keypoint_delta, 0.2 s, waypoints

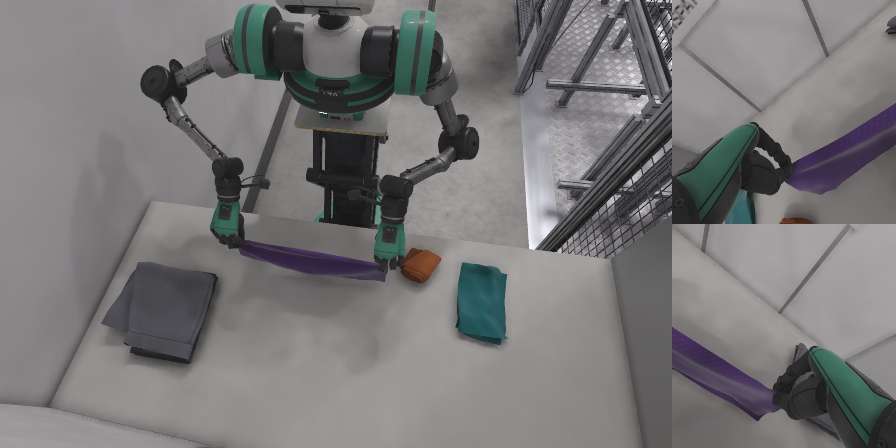R -350 940 488, -1 100 -10, -19 -10 -98, 0, tips 16 36 125, 22 50 125, 9 51 125, -13 48 123, -28 49 109. L 50 939 409, -2 100 -9, 19 9 98, 0, tips 11 -42 123, 20 -42 122, 9 -54 127, -12 -47 122, -28 -49 109. Base. Camera 1950, -7 87 49, 100 8 0

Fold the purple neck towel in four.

R503507516502500508502501508t504541478i496478488m497489494r500498499l500501500 L503507517502500508502501508t509467481i498512492m496515492l500500500 B500500500
